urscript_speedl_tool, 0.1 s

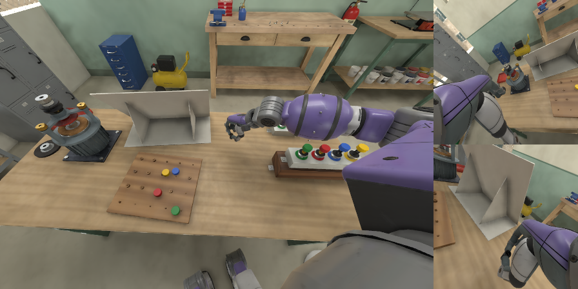R 61 468 393, -15 99 -8, -52 0 85, 2, tips 18 33 106, 18 58 108, 7 44 65, -10 42 58. L -455 137 8, 0 100 0, 41 0 -91, 96, tips 15 12 123, 21 -106 124, 4 -106 125, -12 -107 122. Base. Head -24 53. Camera 566, 0 80 60, 100 0 0

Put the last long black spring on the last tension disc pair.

speedl(in_tool([-0.222, -0.007, -0.054, -0.05, -0.07, 0.48]), a=5) # right
rq_move(255) # right
set_thumb([0.000, 0.000, 0.000]) # right
set_index([0.000, 0.000, 0.000]) # right
set_middle([0.000, 0.000, 0.000]) # right
set_ring([0.000, 0.000, 0.000]) # right
speedl(in_tool([0.000, 0.000, 0.000, 0.00, 0.00, 0.00]), a=5) # left
rq_move(0) # left
set_thumb([0.000, 0.000, 0.000]) # left
set_index([0.000, 0.000, 0.000]) # left
set_middle([0.000, 0.000, 0.000]) # left
set_ring([0.000, 0.000, 0.000]) # left
set_base([0.000, 0.000, 0.00])
set_head([0.00, 0.00])
